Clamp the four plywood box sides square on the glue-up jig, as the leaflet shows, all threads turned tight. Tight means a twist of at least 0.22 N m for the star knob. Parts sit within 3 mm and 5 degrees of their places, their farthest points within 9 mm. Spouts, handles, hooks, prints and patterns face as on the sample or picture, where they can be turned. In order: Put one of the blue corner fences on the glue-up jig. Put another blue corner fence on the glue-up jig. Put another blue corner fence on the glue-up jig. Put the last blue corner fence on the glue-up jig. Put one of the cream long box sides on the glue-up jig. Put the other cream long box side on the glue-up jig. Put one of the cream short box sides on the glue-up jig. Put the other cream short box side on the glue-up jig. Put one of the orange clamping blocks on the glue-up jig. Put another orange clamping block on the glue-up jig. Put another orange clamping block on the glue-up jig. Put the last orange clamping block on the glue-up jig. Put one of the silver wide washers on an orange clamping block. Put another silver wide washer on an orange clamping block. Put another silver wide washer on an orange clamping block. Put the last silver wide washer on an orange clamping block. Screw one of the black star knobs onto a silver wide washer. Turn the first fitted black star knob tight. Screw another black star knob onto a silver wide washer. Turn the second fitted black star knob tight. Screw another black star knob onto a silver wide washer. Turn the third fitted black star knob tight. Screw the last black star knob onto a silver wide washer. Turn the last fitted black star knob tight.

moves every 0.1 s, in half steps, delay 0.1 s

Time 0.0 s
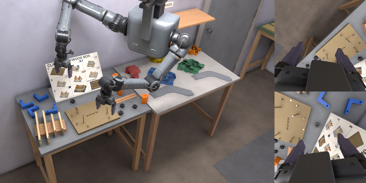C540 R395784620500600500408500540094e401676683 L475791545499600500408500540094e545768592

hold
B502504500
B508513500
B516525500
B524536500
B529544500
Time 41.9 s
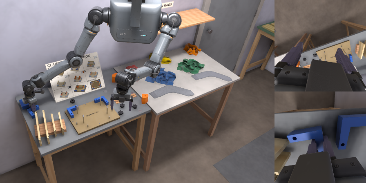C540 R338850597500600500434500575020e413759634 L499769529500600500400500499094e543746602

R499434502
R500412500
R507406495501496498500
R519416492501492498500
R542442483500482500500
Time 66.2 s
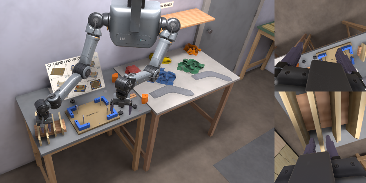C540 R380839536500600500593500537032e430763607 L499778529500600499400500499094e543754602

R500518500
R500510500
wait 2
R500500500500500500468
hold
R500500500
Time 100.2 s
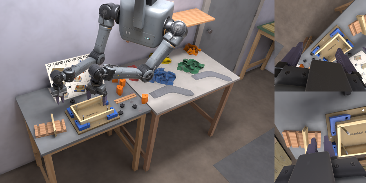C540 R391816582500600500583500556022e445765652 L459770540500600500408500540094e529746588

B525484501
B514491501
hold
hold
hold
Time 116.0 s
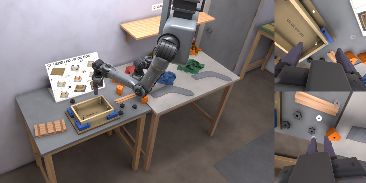C540 R527816637500600500549500587022e601768687 L456816626500600500528500596094e530765575

B487501431
B488500436
B489500441
B491501446
B492501452
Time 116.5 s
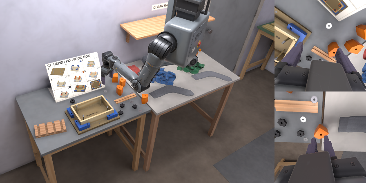C540 R541816648500600500571500570022e628768675 L470816657500600500553500585094e528765588

B492500458
B493500465
B495500472
B497500479
B498500486
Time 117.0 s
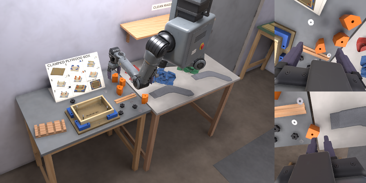C540 R549816651500600500580500560022e639768667 L480816671500600500565500576094e528765594

B499500493
hold
hold
hold
hold
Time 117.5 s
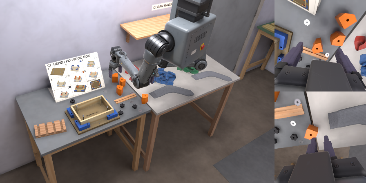C540 R550816652500600500581500558022e639768667 L482816673500600500566500575094e528765595

L508510493500492500480
L515524484500482500500
L530546470500468500500
L540560460500454500500
L543560460500454500500
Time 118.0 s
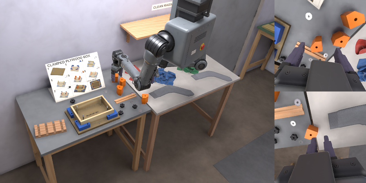C540 R550816652500600500581500558022e639768667 L486823668500600500551500586077e530767591

L534552468500462500500
L519540479500476500500
L510530490500490500500
L504516498
L500504500
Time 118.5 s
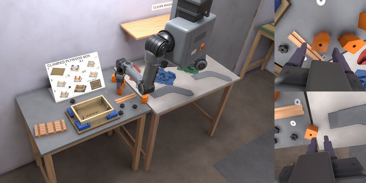C540 R550816652500600500581500558022e639768667 L493835662501600500528500596074e536769584

hold
hold
L500510500499500502494
L498520499
L498522499500498500500
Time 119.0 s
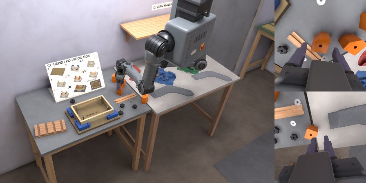C540 R550816652500600500581500558022e639768667 L493836662500600499528501596074e536769584

L500518500
L500510500
hold
hold
hold
hold
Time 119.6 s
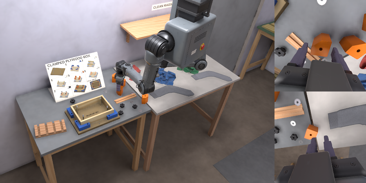C540 R550816652500600500581500558022e639768667 L493839662500600500528500596068e537768585

hold
L500500500502500501460
L500500500502500501460
L501500498500500500460
hold
L500500500500500500460
L500500500500500500490
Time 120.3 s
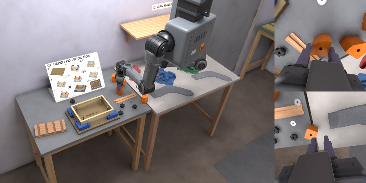C540 R550816652500600500581500558022e639768667 L493839662500600500528500596050e537769584

L500490500500500500490
L500472500500500500490
L494448495500496500500
L485422483500490500500
L472416465500480500500
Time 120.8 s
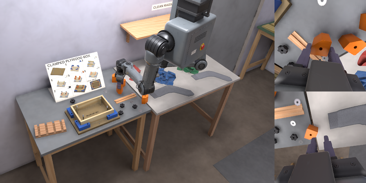C540 R550816652500600500581500558022e639768667 L493833661500600500527500596049e536769583

L454430445498468499500
L443450431498458499500
L438466421500454500500
L436476417500452500500
L435478419500452500500
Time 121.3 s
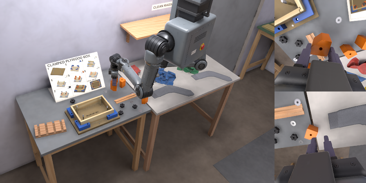C540 R550816652500600500581500558022e639768666 L478816643500600500490500600049e533769572

L435478422499452502500
L436480423499454502500
L446482433500460500500
L457488448500470500500
L471498466499480502500
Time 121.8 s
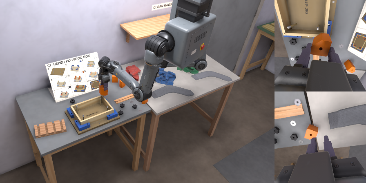C540 R550816652500600500581500558022e639768666 L462810623500600501451499587049e530769567

L487512481498488499500
L495514493
L498508499
hold
hold
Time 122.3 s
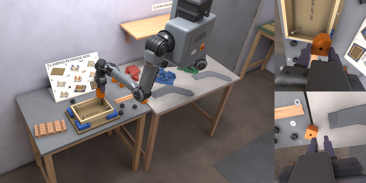C540 R550816652500600500581500558022e639768667 L459812619500600500444500583049e530769568

hold
L501506498499500502500
L501512498
L501516498
L500520500
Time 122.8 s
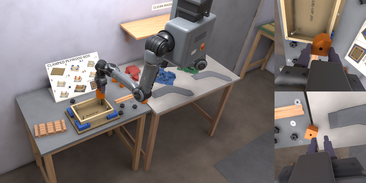C540 R550816652500600500581500558022e639768667 L459814619500600499444500583049e530769567

L500528500
L500534500
L500542500
L500548500
L500550500
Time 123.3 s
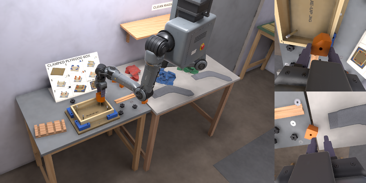C540 R550816652500600500581500558022e639768667 L459824619500600499444501583049e533769570

L500546500
L500534500
L500522500
L500510500
hold
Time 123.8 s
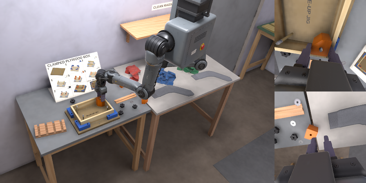C540 R550816652500600500581500558022e639768667 L459834619500600499444500583049e536769575

hold
L500500500500500500510
hold
hold
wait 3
L500498500
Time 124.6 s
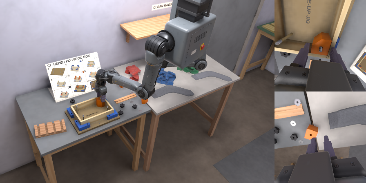C540 R550816652500600500581500558022e639768667 L459834619500600499444500583059e536769575

L500486500
L500470500
L498454499
L498444499
L500454500
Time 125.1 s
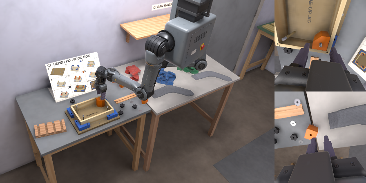C540 R550816652500600500581500558022e639768667 L459826619499600499444500583059e535769572

L501472498
L503488500501500498500
hold
hold
B500499499
B499491489
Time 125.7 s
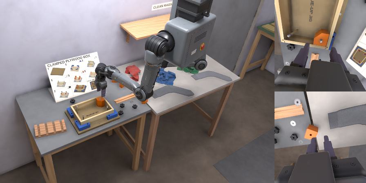C540 R550816652500600500581500558022e639768667 L459820619500600500444500583059e533769570

B496477472
B493463455
B491456446
L503502503 B491456446
B492464456
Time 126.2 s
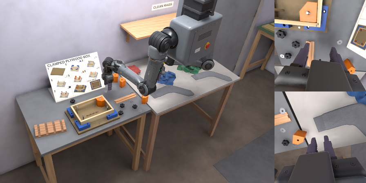C540 R567816665500600500588500548022e657768669 L473820643500600500455500589059e540769586

B495478473
hold
hold
hold
hold
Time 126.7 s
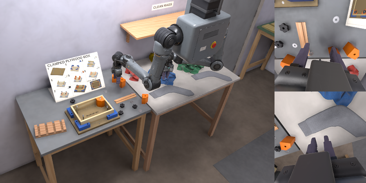C540 R580816673500600500592500540022e671768669 L484820659500600500463500593059e546769596

hold
hold
L504504508500510500514
L509508520500522500500
L515516538500540500500
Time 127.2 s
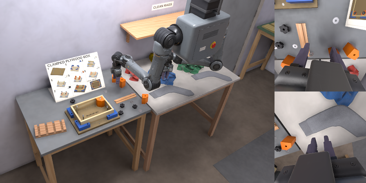C540 R581816673500600500592500540022e671768669 L485821661500600500468500595059e547769597

L521522553500556500500
L525524561500566500500
L527526563500570500500
L527526563500570500500
L526526560500566500500
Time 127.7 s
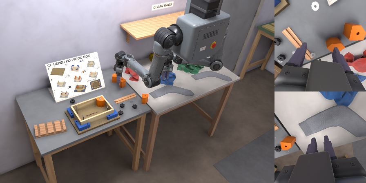C540 R581816673500600500592500540022e671768669 L491827674500600499518501598073e547769604

L521522550501556498500
L517518539503542500500
L512518523502526501500
L505520509500512500500
hold
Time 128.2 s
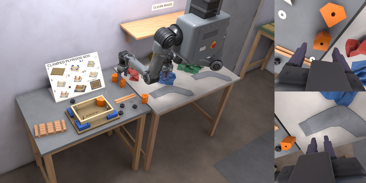C540 R581816673500600500592500540022e671768669 L496833687500600500561500579073e545768612

L500504500
hold
hold
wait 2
L498500499
hold
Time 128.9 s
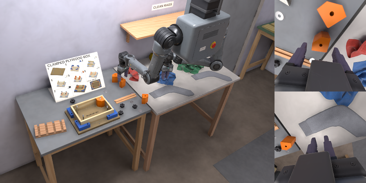C540 R581816673500600500592500540022e671768669 L496835687500600500561500579073e546768612

hold
hold
L500510500500500500494
L500518500500498500500
L502520501
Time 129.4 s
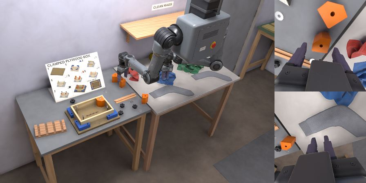C540 R581816673500600500592500540022e671768669 L496836687500600500561500579073e546768612

L502518501
L500510500
hold
L499500502
hold
hold
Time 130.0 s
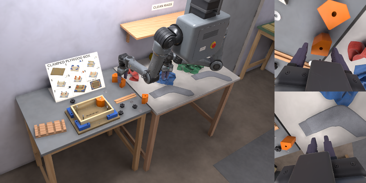C540 R581816673500600500592500540022e671768669 L496839687500600500561500580067e546767613

hold
L500500500500500500460
L500500500500500500460
L500500500500500500460
hold
L500500500500500500460
L500500500500500500460
L500500500500500500490
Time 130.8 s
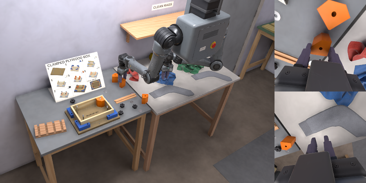C540 R581816673500600500592500540022e671768669 L496839687500600500561500580049e545767613

L500500500500500500490
L500490500500500500490
L498474499
L495450493500494500500
L487424484500486500500
L474420469500472500500
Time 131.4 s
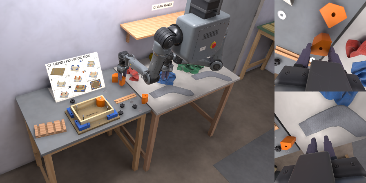C540 R581816673500600500592500540022e671768669 L495828685500600500556500583049e546768610

L458438450500458500500
L445462435500444500500
L437478426500434500500
L432488422500432500500
L432490419498430499500
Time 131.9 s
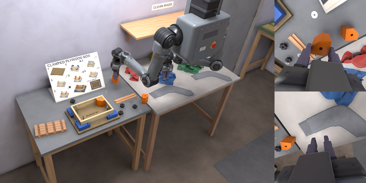C540 R581816673500600500592500540022e671768669 L482818670500600501513499599049e544768605

L432490419498430499500
L432490419499430502500
L433490420499432502500
L433490420500432500500
L432488422500430500500
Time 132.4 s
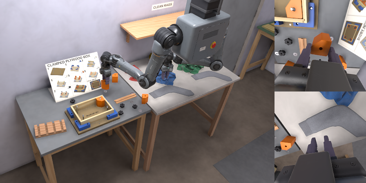C540 R581816673500600500592500540022e671768669 L463816647500600500448500586049e538768600

L432488419499430502500
L432490419499430502500
L433490420500432500500
L432488422500432500500
L432488422499430502500
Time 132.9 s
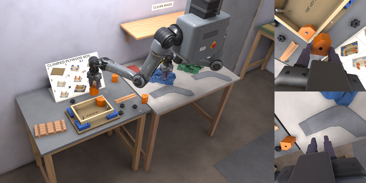C540 R581816673500600500592500540022e671768669 L443813623500600501404500528049e525764598

L432490419499430502500
L432490419500430500500
L434488423500434500500
L439488430497440500500
L451492440497448500500
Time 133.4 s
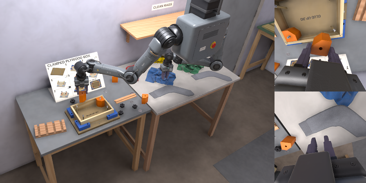C540 R581816673500600500592500540022e671768669 L425810601500600500406500465049e509756598

L462496454500460500500
L474504469500474500500
L485514483499486502500
L494514495
L499508502
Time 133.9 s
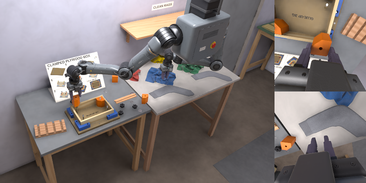C540 R581816673500600500592500540022e671768669 L418811593500600500417500444049e502751599

L500500500500500500500
hold
L500500500
L500504500
L501510498
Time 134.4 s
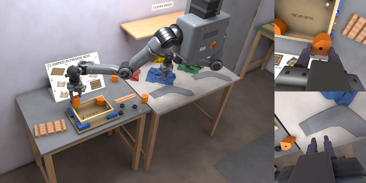C540 R581816673500600500592500540022e671768669 L418812594500600500417500444049e502751600

L503516500
L502518501502500501500
L500522500
L500530500
L500538500
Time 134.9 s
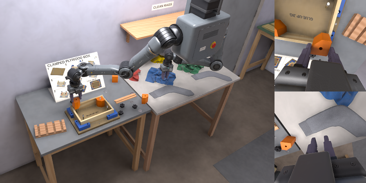C540 R581816673500600500592500540022e671768669 L419817593500600501417500444049e503751602

L500546500
L500550500
L500550500
L498542499
L498528499
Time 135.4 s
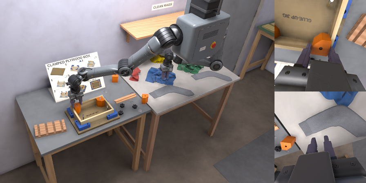C540 R581816673500600500592500540022e671768669 L419832593500600501417500444049e500748605

L500514500
hold
hold
hold
L498490499
L500480500
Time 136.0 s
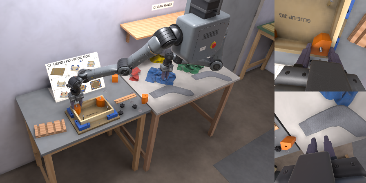C540 R581816673500600500592500540022e671768669 L419834593499600501417500444049e500748605

L500468500
L500462500
L500460500
L500460500
L500460500
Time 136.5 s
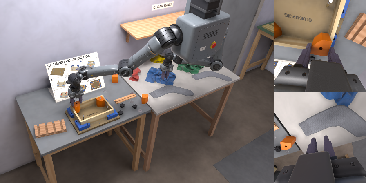C540 R581816673500600500592500540022e671768669 L419824593499600501417500444049e502750605

L500460500
L499460502
L498462499
L498468499
L500476500
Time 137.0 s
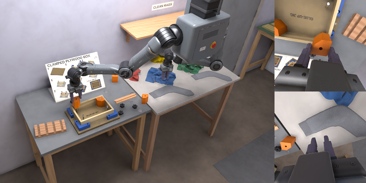C540 R581816673500600500592500540022e671768669 L419813593499600500417500444049e502751601

L500486500
hold
hold
hold
L500508500
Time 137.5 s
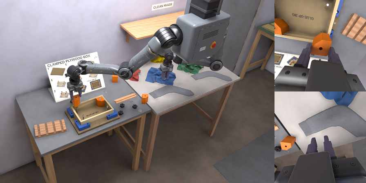C540 R581816673500600500592500540022e671768669 L419811593499600501417500444049e502751600

L500518500
L500520500
L500520500
L499524502
L500532500
